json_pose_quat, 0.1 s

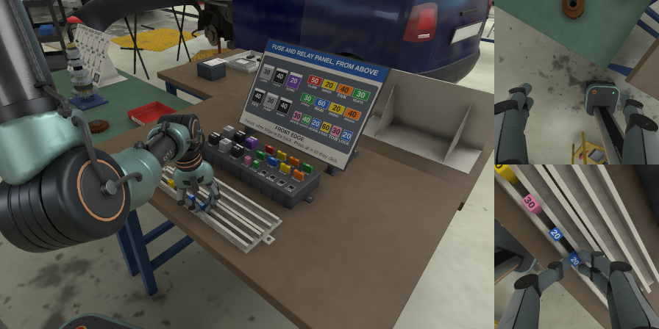R 294 -359 894, 16 -7 -98, 50 -85 14, 9, tips 0 -17 145, 12 10 147, -12 9 147. L 514 360 1084, 0 0 -100, 0 -100 0, 126, tips 0 75 145, 12 -74 147, -12 -74 147. Base. Camera -226 -625 1442, 78 23 -59, 29 -96 1
{"right": {"position": [0.294, -0.359, 0.894], "rotation": [0.056, 0.960, 0.265, 0.066], "gripper": 0.009, "thumb": [0.000, -0.017, 0.145], "index": [0.012, 0.010, 0.147], "middle": [-0.012, 0.009, 0.147]}, "left": {"position": [0.514, 0.360, 1.084], "rotation": [0.000, 1.000, 0.000, -0.001], "gripper": 0.126, "thumb": [0.000, 0.075, 0.145], "index": [0.012, -0.074, 0.147], "middle": [-0.012, -0.074, 0.147]}, "base": [0.000, 0.000, 0.000]}

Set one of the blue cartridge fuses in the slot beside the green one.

{"right": {"position": [0.294, -0.358, 0.894], "gripper": 0.006, "thumb": [0.000, -0.014, 0.145], "index": [0.012, 0.009, 0.146], "middle": [-0.012, 0.005, 0.147]}, "left": {"position": [0.514, 0.361, 1.084]}}
